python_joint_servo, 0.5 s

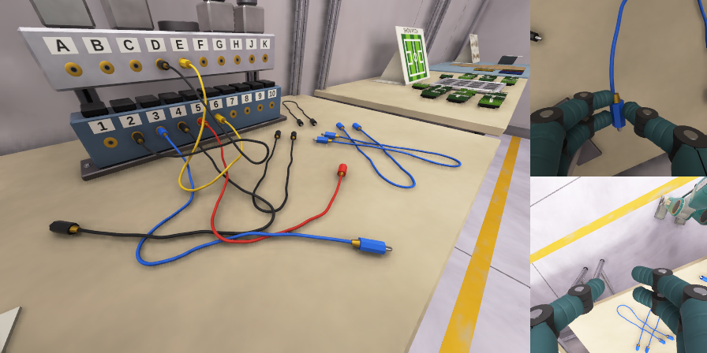R joints 119 120 -84 117 116 -109 -82, 268 -452 307, -1 0 -100, -29 96 1, 26, tips 0 -22 145, 12 21 146, -12 21 147. L joints 65 93 -55 106 99 -85 -55, 407 412 126, 0 -2 -100, -7 100 -2, 7, tips 0 12 144, 12 -13 146, -12 -13 146. Torso joints 479. Base. Head 0 36. Camera 196 0 200, 81 0 -58, 0 -100 0
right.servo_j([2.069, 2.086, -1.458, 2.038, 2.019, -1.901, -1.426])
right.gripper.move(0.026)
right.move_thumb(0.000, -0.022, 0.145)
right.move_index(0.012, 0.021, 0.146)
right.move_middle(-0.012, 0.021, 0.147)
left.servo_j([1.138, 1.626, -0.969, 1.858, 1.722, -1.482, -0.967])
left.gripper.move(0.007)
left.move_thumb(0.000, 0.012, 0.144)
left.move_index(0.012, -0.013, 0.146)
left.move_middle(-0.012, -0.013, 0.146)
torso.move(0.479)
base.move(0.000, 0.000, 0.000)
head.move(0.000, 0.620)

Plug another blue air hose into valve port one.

right.move_thumb(0.000, -0.023, 0.145)
right.move_index(0.012, 0.020, 0.146)
left.servo_j([1.243, 1.345, -0.976, 1.979, 1.603, -1.541, -0.233])
left.gripper.move(0.000)
left.move_thumb(0.000, 0.000, 0.139)
left.move_index(0.012, -0.003, 0.143)
left.move_middle(-0.012, -0.002, 0.142)
